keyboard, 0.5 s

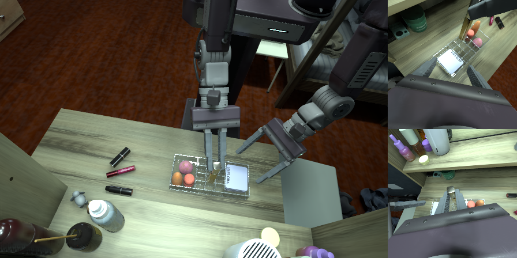R 103 488 216, 11 70 -71, -99 4 -12, 19. L 221 560 252, -55 79 -29, -47 0 88, 90. Camera 652, 8 83 54, 100 -10 0

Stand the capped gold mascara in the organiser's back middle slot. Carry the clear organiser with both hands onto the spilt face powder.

R> d4 f15 s4 k2 q3 j2 x18
